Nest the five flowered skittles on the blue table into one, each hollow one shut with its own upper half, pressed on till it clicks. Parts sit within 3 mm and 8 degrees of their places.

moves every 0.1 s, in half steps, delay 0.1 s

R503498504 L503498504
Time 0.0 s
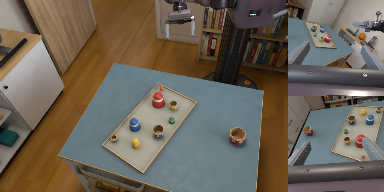C550 R526688498494550413403517516110e526697617 L643686503406507467467459585110e732745552

B499497501
B498490504
L499500502 B496479507
B493469510
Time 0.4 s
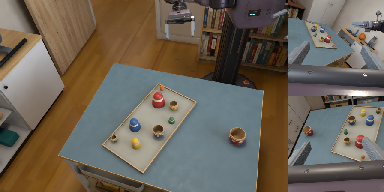C550 R525687498494550413403516516110e524697617 L642686503406507466466459585110e730745553

R490502502 B491459513
B490452516
B490446519
B489443520
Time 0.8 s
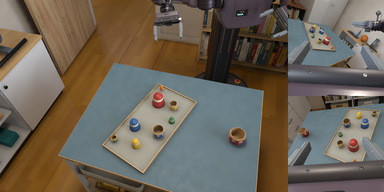C550 R510687496498550413402517512110e506697615 L626686506408507462463459583110e715745559

B488441520
B488441520
B489442520
B489446519
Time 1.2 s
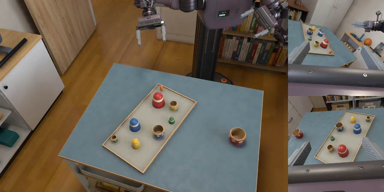C550 R489688491504550413402517505110e479697610 L605686509410507456457459581110e691745567

B490451517
B491458515
B493466512
B495475508
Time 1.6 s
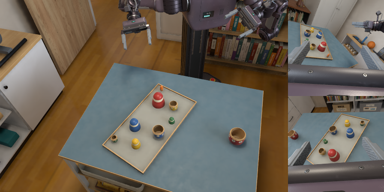C550 R474688486508550414401517500110e456697604 L588686510413507452453459578110e670745573

B497485505
hold
hold
hold
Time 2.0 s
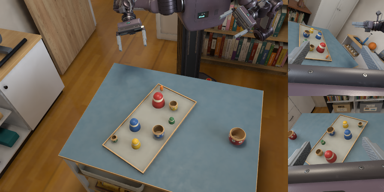C550 R470688485509550414401517499110e449696602 L584686510413507451452459578110e663745574

hold
hold
hold
hold
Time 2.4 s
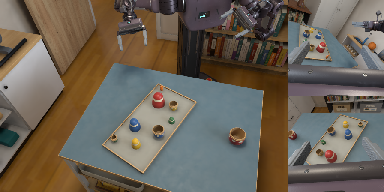C550 R470688485509550414401517499110e449697602 L584686510413507451453459578110e663745574

hold
R498506490500500500460
R490518475500498500460
R489538459501494503460
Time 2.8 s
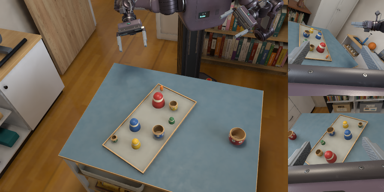C550 R470688484509550414401517499110e449696602 L584686510413507451453459578110e663745574

R492556452504490506500
R503568457509480509500
R516576468512472512460e487486472
R528576484512470512460e490490475
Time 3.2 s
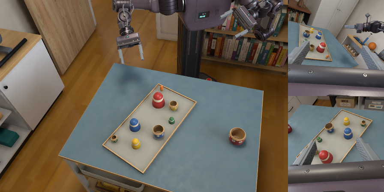C550 R469702473517555418401512488078e447694598 L584686510413507451452459578110e663745574

R534576499514468513460e492488480
R541574511513468515460e493486483
R549574519513468515500e493484483
R556574527514468513500e494488484
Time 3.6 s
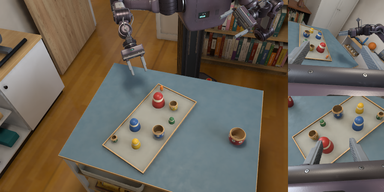C550 R476719472529565430406504465049e445691593 L584686510413507451452459578110e663745574

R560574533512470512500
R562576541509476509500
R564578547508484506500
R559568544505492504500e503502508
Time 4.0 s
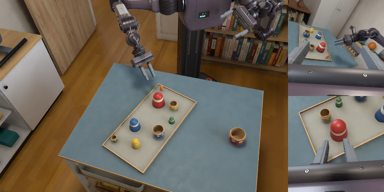C550 R489737480536573442415501447030e444688592 L584686510413507451452459578110e663745574

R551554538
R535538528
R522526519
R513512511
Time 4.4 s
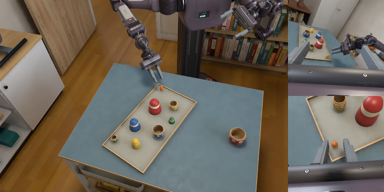C550 R499748487537574444416500445030e445688594 L584686510413507451452459578110e663745574

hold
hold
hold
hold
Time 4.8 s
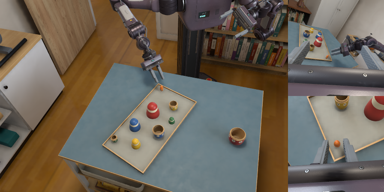C550 R500749487537574444416500445030e445688595 L584686510413507451452459578110e663745574

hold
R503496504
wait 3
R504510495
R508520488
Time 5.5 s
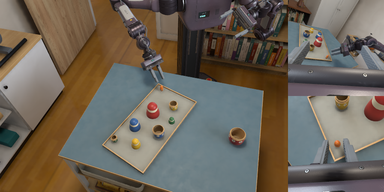C550 R500749487537574444416500445030e445688595 L584686510413507451452459578110e663745574

R509530486
R509534486
R508526493
R505516498499500502470
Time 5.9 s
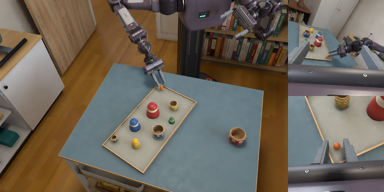C550 R502755484537574444416500445030e443687589 L584686510413507451452459578110e663745574

R504508502e498506495
R502502501498500499500
hold
hold
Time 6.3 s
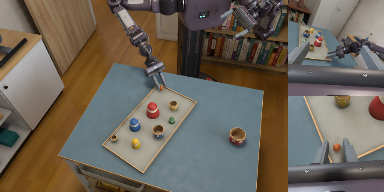C550 R502758484536574444416500445030e443688587 L584686510413507451452459578110e663745574

hold
hold
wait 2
R498486499
R494470495
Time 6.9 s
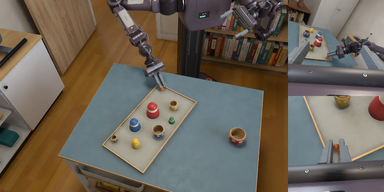C550 R502758483537574444416500445013e443688588 L584686510413507451452459578110e663745574

R482460478500502500500
R467458458500508500500
R453462437500516500500
R444466428500524500500e493502450
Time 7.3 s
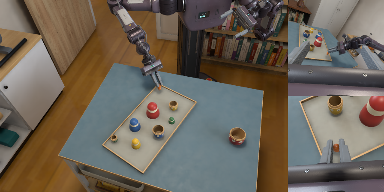C550 R498750478535574443415500447013e443688585 L584686510413507451452459578110e663745574

R444472431499530502500e495502451
R448476437499534502500e496500454
R452480439499534502500e498500450
R452484439499534502500e496496449
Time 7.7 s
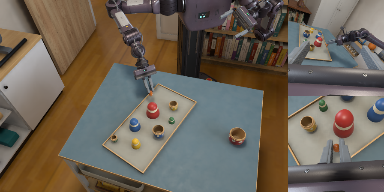C550 R486745463522574437406500467013e441688576 L584686510413507451452459578110e663745574

R449486440500534500500
R451488441500534500500
R452486439497534501500 L501498503
R451488441499534502500
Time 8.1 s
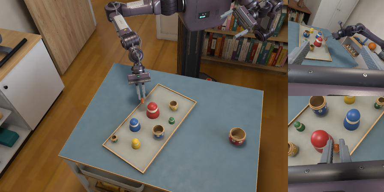C550 R474742449506574433400500492013e441687564 L584686510413507451452459578110e663745574

R451490441500534500500
R451492441499534502500
R449494440499536502500
R448498437499534502500
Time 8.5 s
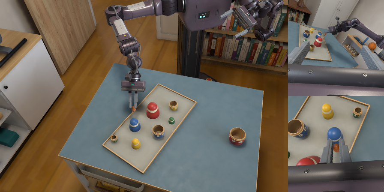C550 R463740435488574434402500518013e444684550 L584686510413507451452459578110e663745574

R445502434500530500500
R443506430498528499500e537488424
R448514437497520501500e535490432
R460520450499510502500
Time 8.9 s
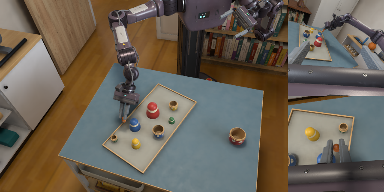C550 R451741420473574439409500540013e450682535 L584686510413507451452459578110e663745574

R475522470
R488520488
R496510500
R501502503
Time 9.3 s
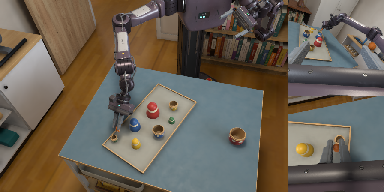C550 R444746411470574440411500545013e455682527 L584686510413507451452459578110e663745574

hold
hold
R494500495503502499500
R486500487506502496500
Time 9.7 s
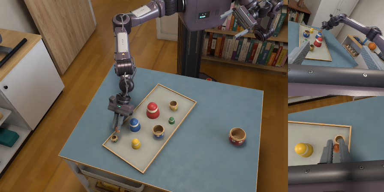C550 R444747411470574440410500544013e455682527 L584686510413507451452459578110e663745574

R483502481509500495500
R482504478509500495500
R485506484507500495500
R493506492506500496500
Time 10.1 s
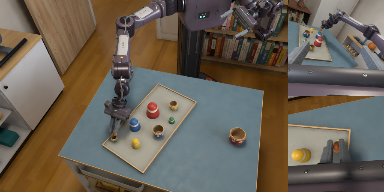C550 R440748407472579445411500545013e461682520 L584686510413507451452459578110e663745574

R496512498
R501522503
R501528503
R501530503
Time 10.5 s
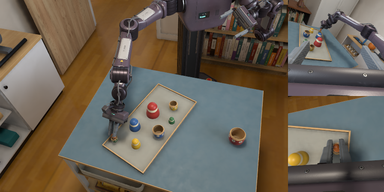C550 R439752405473581447411500545013e464683516 L584686510413507451452459578110e663745574

R503524504
R503512504
hold
hold
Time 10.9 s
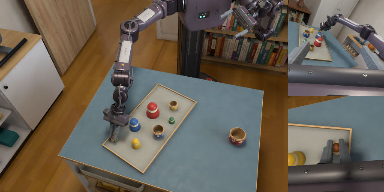C550 R439757405473580447411500545013e465685516 L584686510413507451452459578110e663745574

R501506503
hold
R501504503
R501496503
R501486503
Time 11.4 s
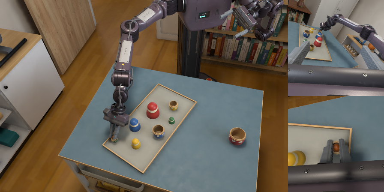C550 R439757405473580447411500545013e465686516 L584686510413507451452459578110e663745574

R501468503
R503454504
R504458506
R503472504
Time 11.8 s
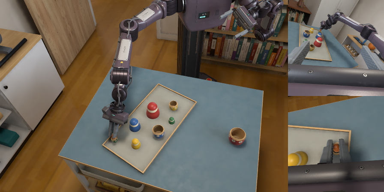C550 R439752405473581447411500545013e464683516 L584686510413507451452459578110e663745574

R501486503
hold
hold
hold
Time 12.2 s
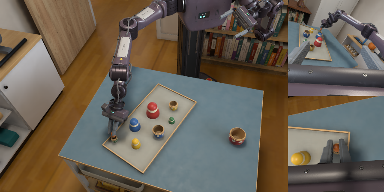C550 R439748405473581447411500545013e464682517 L584686510413507451452459578110e663745574

hold
hold
hold
R503496504
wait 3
R501504503
R501514503
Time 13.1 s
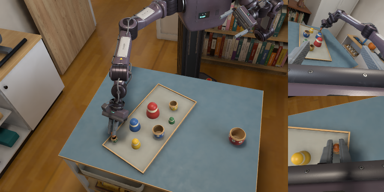C550 R439748405473580447411500545013e464682517 L584686510413507451452459578110e663745574

R501526503
R501532503
R501528503
R503522504
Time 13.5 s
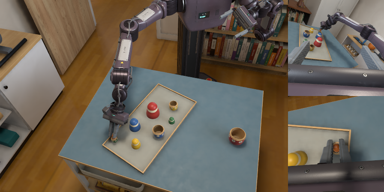C550 R439755405473581447411500545013e464684516 L584686510413507451452459578110e663745574

R503514504
R503506504
R503506504500500500500
hold
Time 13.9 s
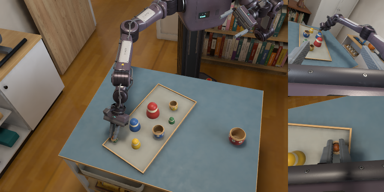C550 R439757405473580447411500545013e465686516 L584686510413507451452459578110e663745574

R501504503
hold
hold
R501496503
R501486503
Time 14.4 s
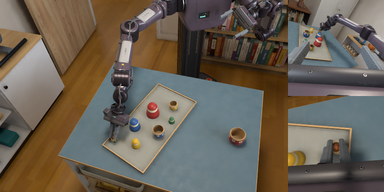C550 R439757405473580447411500545013e465686516 L584686510413507451452459578110e663745574

R501468503
R502454505
R502458505
R503472504
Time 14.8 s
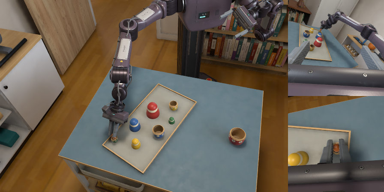C550 R439750405473580447411500545013e464684517 L584686510413507451452459578110e663745574

R501486503
hold
hold
hold
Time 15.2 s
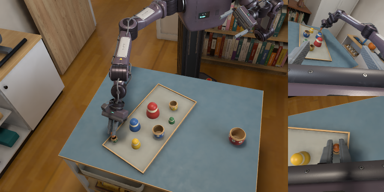C550 R439748405473580447411500545013e464682517 L584686510413507451452459578110e663745574

R504504502
R504514502
R504524502
R503532504
R503530504
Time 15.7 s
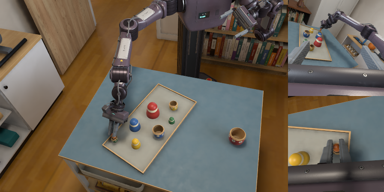C550 R439751405473580447411500545013e464684516 L584686510413507451452459578110e663745574

R502522505
R501512503
R501506503
hold
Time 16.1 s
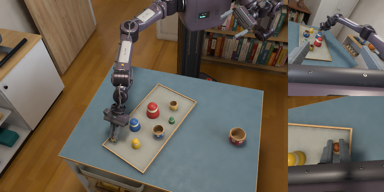C550 R439757405473580447411500545013e465686516 L584686510413507451452459578110e663745574

hold
hold
R501496503
R500486504
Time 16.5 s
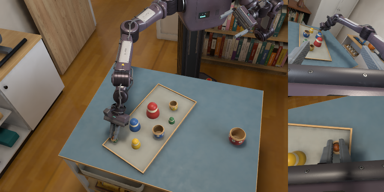C550 R439757405473580446411500545013e465686516 L584686510413507451452459578110e663745574

R501468503
R502454505
R504458506
R503472504
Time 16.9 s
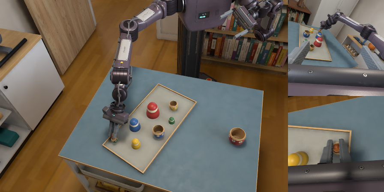C550 R439752405473580447411500545013e464684516 L584686510413507451452459578110e663745574

R502486501
hold
hold
hold
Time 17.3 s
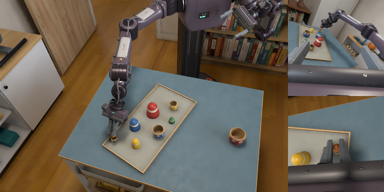C550 R439748405473580447411500545013e464683516 L584686510413507451452459578110e663745574

R500504504
R500514504
R501524503
R503532504
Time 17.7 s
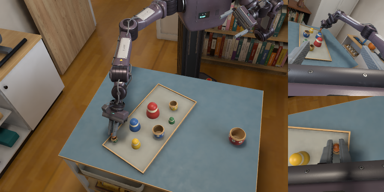C550 R439750405473580447411500545013e464683517 L584686510413507451452459578110e663745574

R503530504
R503522504
R501512503
R501506503
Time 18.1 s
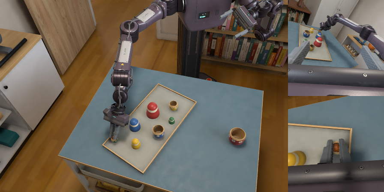C550 R439757405473580447411500545013e465686516 L584686510413507451452459578110e663745574

hold
hold
hold
hold
R500502504
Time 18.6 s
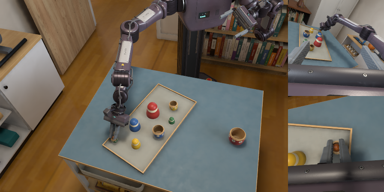C550 R439757405473580446411500545013e465686516 L584686510413507451452459578110e663745574

R500498504500500500516
Re505496494
hold
hold
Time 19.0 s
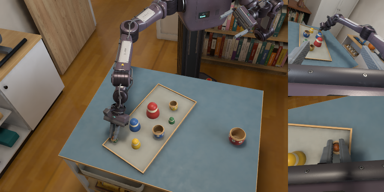C550 R439757405473580447411500545019e465686516 L584686510413507451452459578110e663745574

hold
hold
R503492504
R506482505
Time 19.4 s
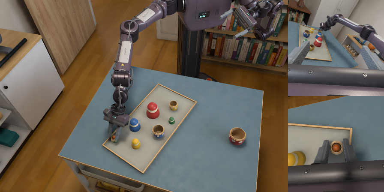C550 R439757405473580447411500545029e465685516 L584686510413507451452459578110e663745575

R514468509500500500515
R536462517500498500500
R561462525497496501500
R581468535497494501500
